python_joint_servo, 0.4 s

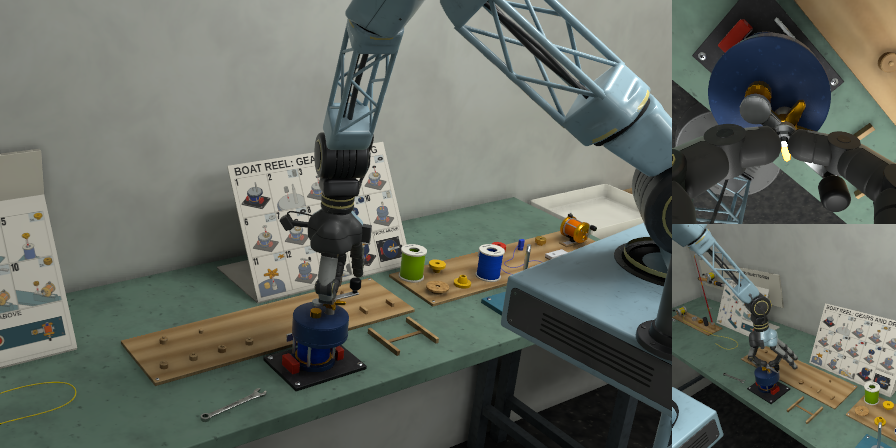R joints -40 48 -31 116 51 30 25, 616 150 137, 0 0 -100, 60 -80 0, 4, tips 0 -14 158, 30 115 165, 0 13 161, -30 112 167. Torso joints 724. Base. Camera -475 1153 926, 68 -62 -40, -65 -75 7
arm.servo_j([-0.701, 0.842, -0.538, 2.028, 0.882, 0.519, 0.441])
arm.gripper.move(0.004)
arm.move_thumb(0.000, -0.014, 0.158)
arm.move_index(0.030, 0.115, 0.165)
arm.move_middle(0.000, 0.013, 0.161)
arm.move_ring(-0.030, 0.112, 0.167)
torso.move(0.724)
base.move(0.000, 0.000, 0.000)

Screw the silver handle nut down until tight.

arm.servo_j([-0.701, 0.843, -0.537, 2.029, 0.883, 0.517, 0.441])
arm.move_thumb(0.000, -0.015, 0.158)
arm.move_index(0.030, 0.114, 0.165)
